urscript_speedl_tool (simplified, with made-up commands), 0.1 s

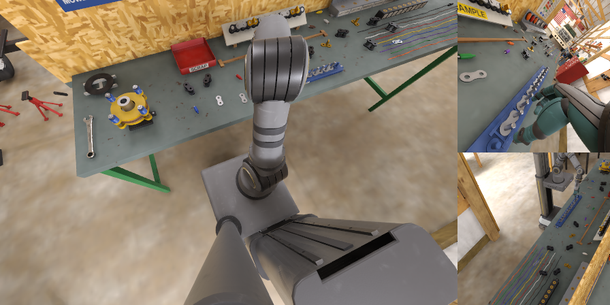R 206 488 545, 0 100 0, 92 0 39, 51, tips 13 2 105, 18 79 106, 4 51 96. Base. Camera 579, 0 93 36, 100 0 0

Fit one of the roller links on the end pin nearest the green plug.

speedl(in_tool([0.000, 0.000, 0.000, 0.00, 0.00, 0.00]), a=5)
rq_move(65)
set_thumb([-0.002, -0.009, -0.002])
set_index([-0.012, 0.010, -0.006])
set_middle([0.000, -0.006, -0.030])
set_base([0.000, 0.000, 0.00])
